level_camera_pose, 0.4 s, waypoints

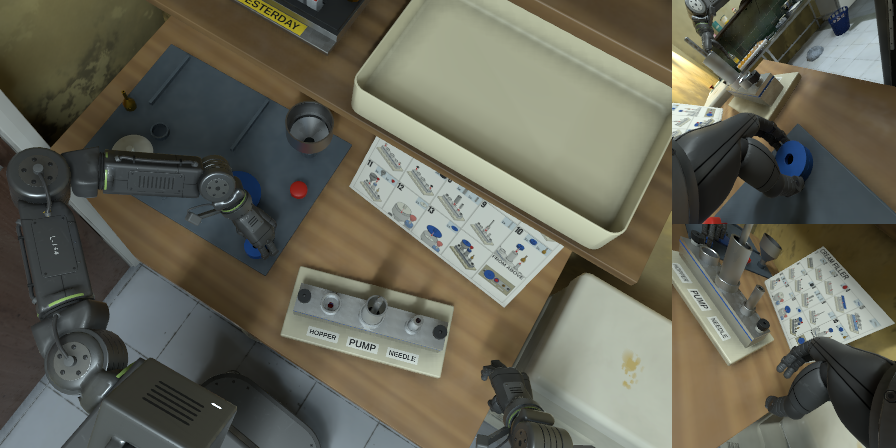R 333 1124 87, 0 100 0, -4 0 100, 33, tips 13 17 104, 20 62 105, 5 62 105, -8 34 55, -18 32 50. L -106 1224 386, 0 100 0, -77 0 64, 40, tips 13 -12 104, 20 -65 105, 5 -65 105, -8 -33 53, -18 -33 48. Base. Camera 1251, 5 94 33, 100 -5 0
R583781272500600500496500600033t500500500i500500500m500500500r500500500l500500500 L473806347500600500423500564040t500500500i500500500m500500500r500500500l500500500 B500500500

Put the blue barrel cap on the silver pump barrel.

Rt501500500m500499499 L480794342500600500423500564025t501482497i499510499m500510498r500500497l501500497
